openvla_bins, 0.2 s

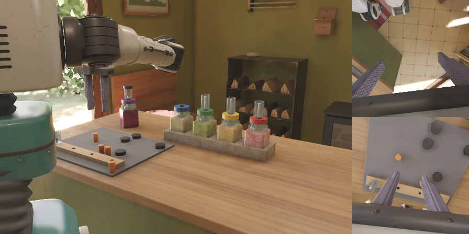R -272 -34 1199, 0 96 26, 89 12 -45, 52. L -668 -80 849, 0 96 27, -94 9 -33, 128. Base. Camera 439, 0 -96 -27

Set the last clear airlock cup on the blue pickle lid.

92 140 128 128 128 128 104 128 128 128 128 128 128 255 128 128 128
